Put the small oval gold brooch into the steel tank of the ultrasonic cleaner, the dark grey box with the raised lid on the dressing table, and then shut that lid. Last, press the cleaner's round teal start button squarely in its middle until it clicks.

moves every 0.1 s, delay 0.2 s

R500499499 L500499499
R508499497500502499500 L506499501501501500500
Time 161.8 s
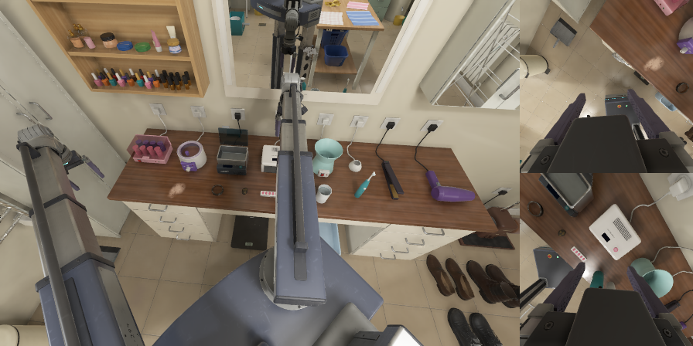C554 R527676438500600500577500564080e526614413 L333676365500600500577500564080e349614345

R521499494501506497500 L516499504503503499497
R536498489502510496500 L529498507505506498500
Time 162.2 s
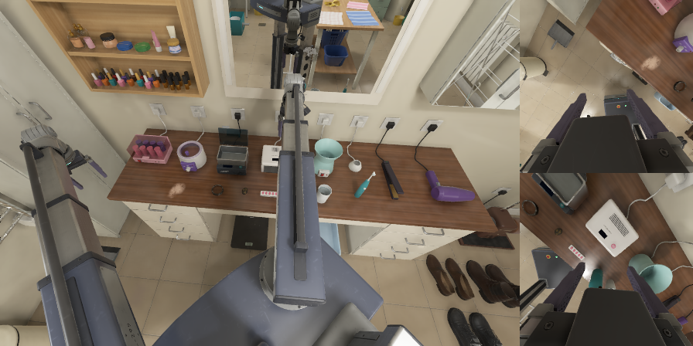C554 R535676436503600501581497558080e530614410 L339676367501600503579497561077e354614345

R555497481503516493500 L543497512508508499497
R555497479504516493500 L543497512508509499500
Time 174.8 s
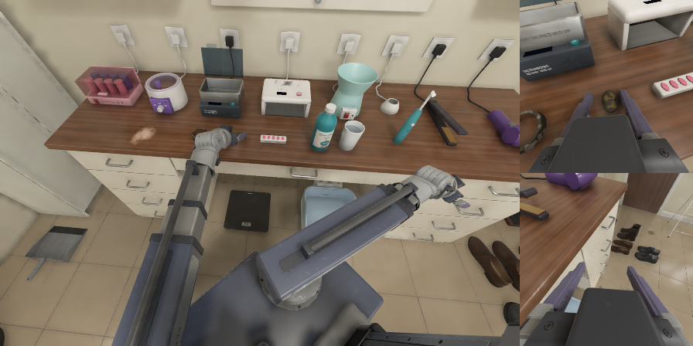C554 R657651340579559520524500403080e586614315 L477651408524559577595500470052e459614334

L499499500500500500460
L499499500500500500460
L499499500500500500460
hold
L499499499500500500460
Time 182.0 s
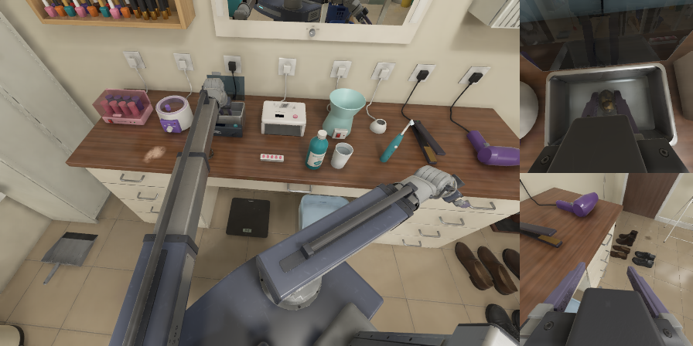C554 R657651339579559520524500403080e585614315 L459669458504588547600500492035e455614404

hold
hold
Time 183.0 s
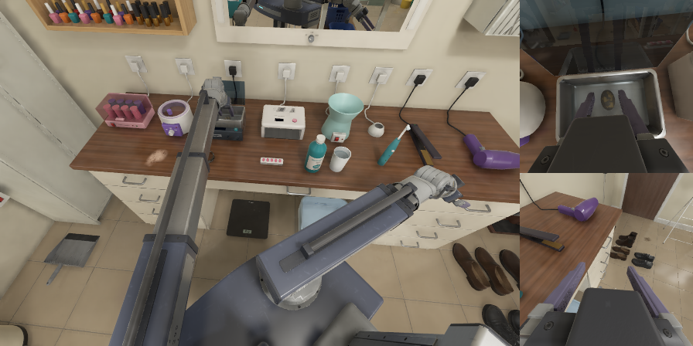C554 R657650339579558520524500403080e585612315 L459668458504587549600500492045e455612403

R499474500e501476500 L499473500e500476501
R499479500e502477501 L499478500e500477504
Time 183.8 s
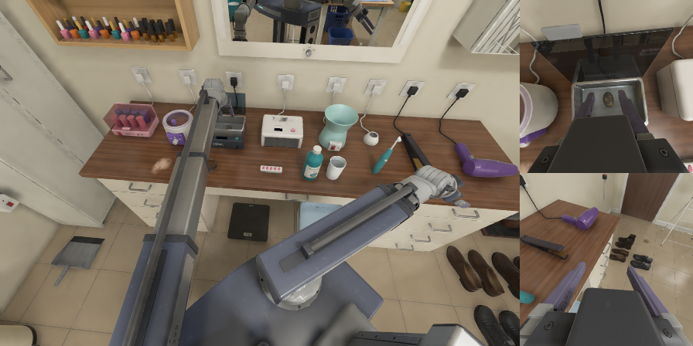C554 R657651339579559520524500403080e585614315 L459669458504588547600500492045e455614404

L499494500505500499460
L500488500510500499460
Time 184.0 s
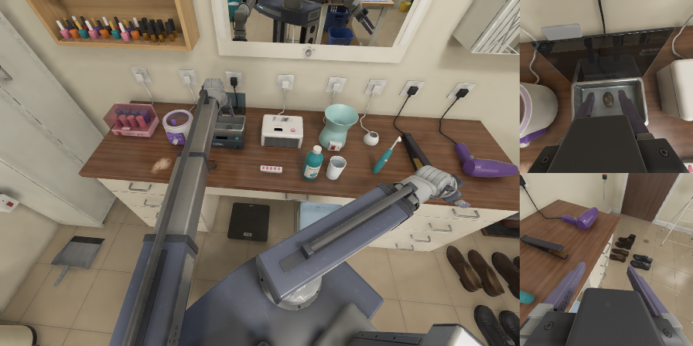C554 R657651339579559520524500403080e585614315 L459669458504588547600500492045e455614404

L501481500515500499460
L502476502518500498500
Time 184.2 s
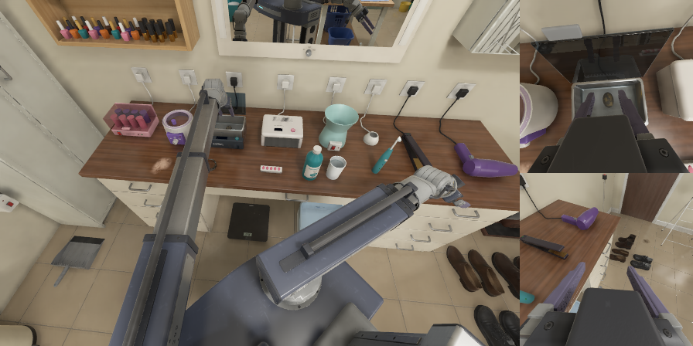C554 R657651339579559520524500403080e585613315 L459668458504586551600500492045e455613400

L503472505519500498460
L504469508520500498467
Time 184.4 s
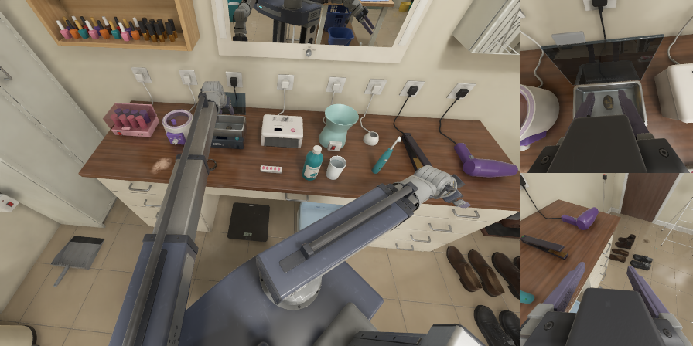C554 R657651339579559520524500403080e585614315 L459664459505580560600500492038e455614395

L506467511520501498500
L507466515519501498500
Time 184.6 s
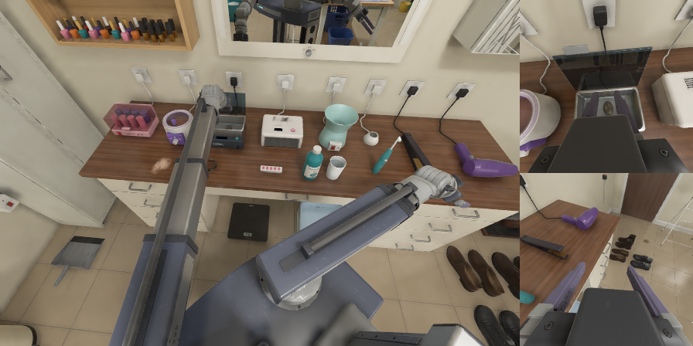C554 R657651339579559520524500403080e585614315 L460658460506571570600500492020e455614390

L508468525517500498500
L509473536514500499500
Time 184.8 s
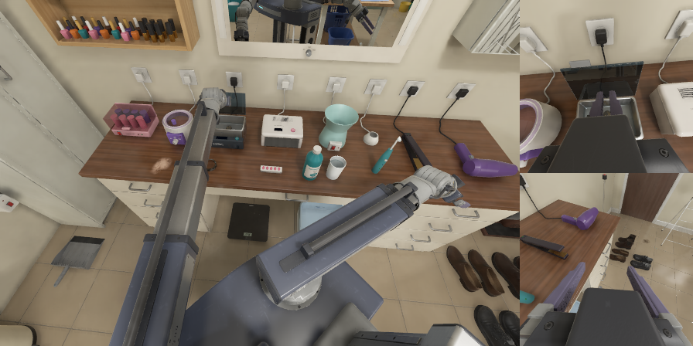C554 R657651339579559520524500403080e585614315 L461652462507561579600500491002e456614388

L509489543505500500500
L508505541497500500500
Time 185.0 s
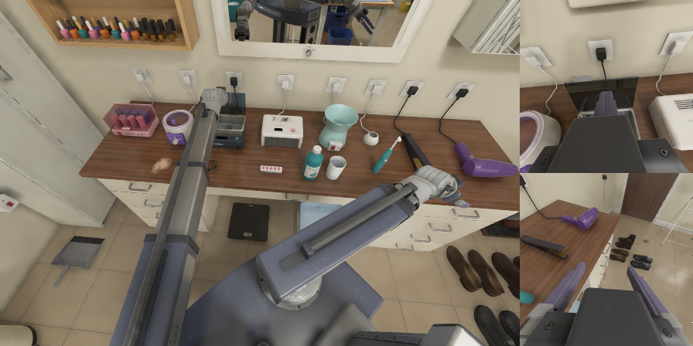C554 R657650340579559520524500403080e585614315 L463646468508552585600500491000e458614391

L504515527491500500500
L501516509490500501500
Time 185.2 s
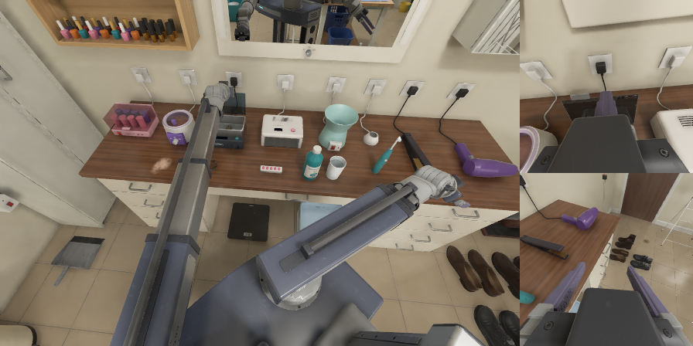C554 R657651340579559520524500403080e585614315 L465645475508549587600500491000e458614395

L498509489
L497501476499500500500
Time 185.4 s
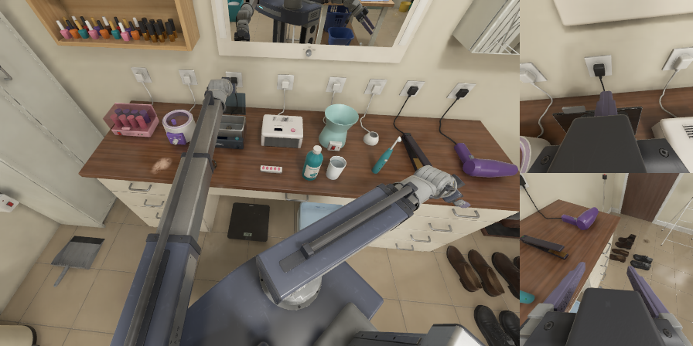C554 R657651339579559520524500403080e585614315 L466648481508554584600499491000e460614404

L496497468
L496499465
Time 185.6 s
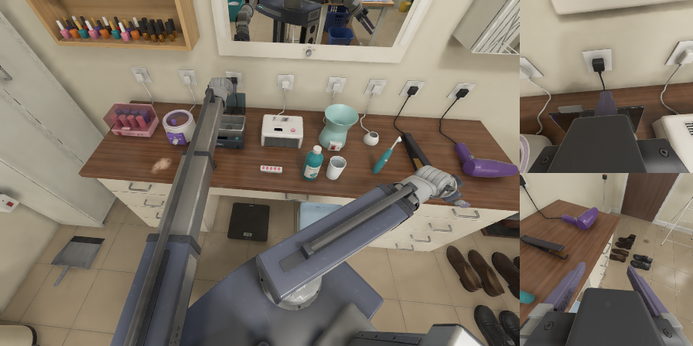C554 R657651339579559520524500403080e585613315 L466650479507558581600500491000e460613402

L496503464498500500500
L496507463496500500500
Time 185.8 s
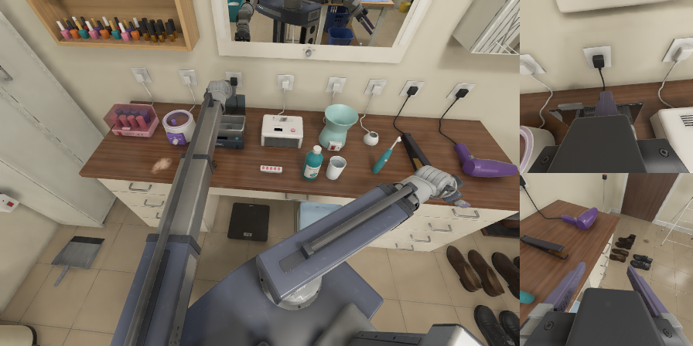C554 R657650340579559520524500403080e585614315 L465649473507557582600500491000e459614395

L496513464492500501500
L495518465489500501500
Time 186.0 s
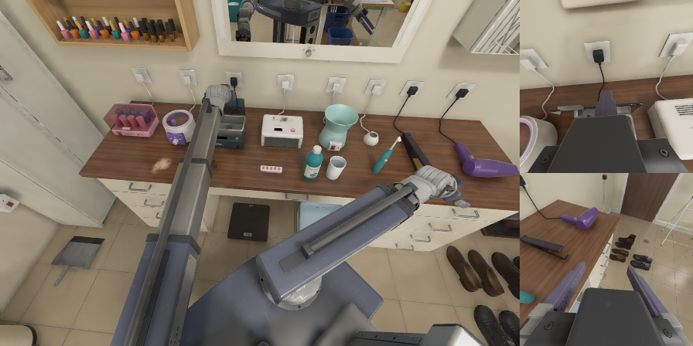C554 R657651339579559520524500403080e585614315 L465650465507558581600500491000e459614388

L496523469485500501500
L496526474482500501500
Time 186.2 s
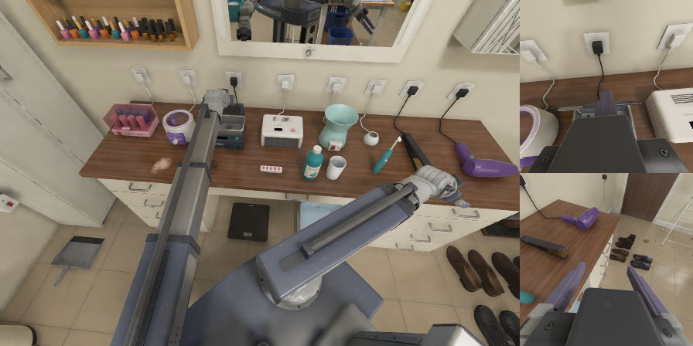C554 R657651339579559520524500403080e585614315 L464652460507561579600500491000e458614386

L497527480480500502500
L498525486480500502500
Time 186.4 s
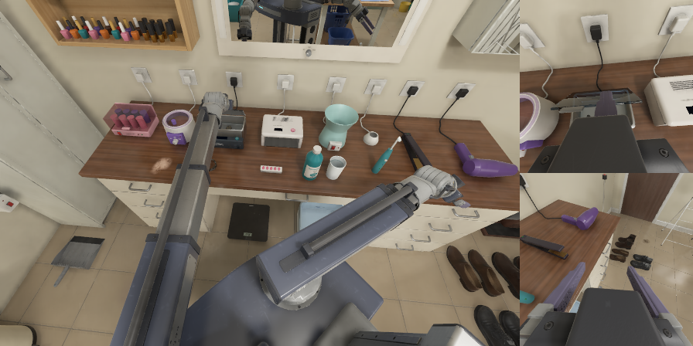C554 R657651340579559520524500403080e585614315 L464658452507571570600500491000e458614383

L499521492482500502500
L499516495485500501500
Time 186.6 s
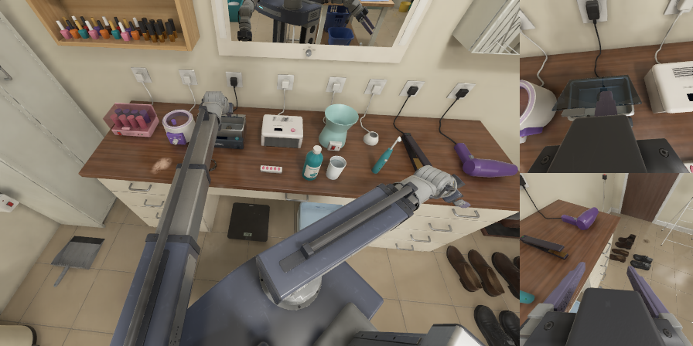C554 R657651340579559520524500403080e585614315 L463664448505580560600500491000e458614387

L499512497488500501500
L499509498489500501500
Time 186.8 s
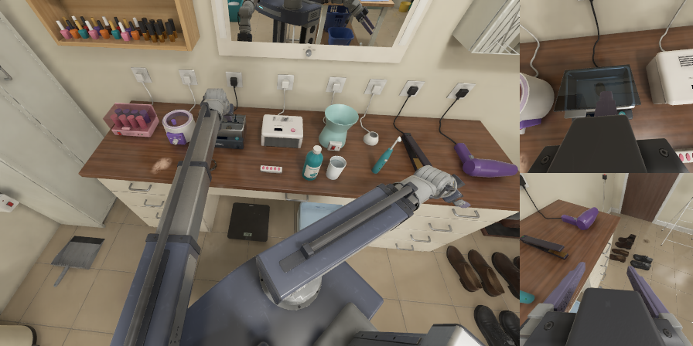C554 R657651339579559520524500403080e585614315 L463668447504586550600500491000e459614392

L499507499491500501500
L499505499492500501500
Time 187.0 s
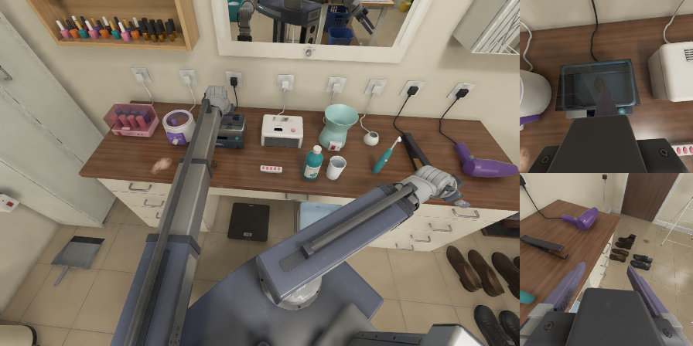C554 R657651339579559520524500403080e585614315 L463670447504590543600500491000e459614395

L499504499493500501500
L499503499494500500500
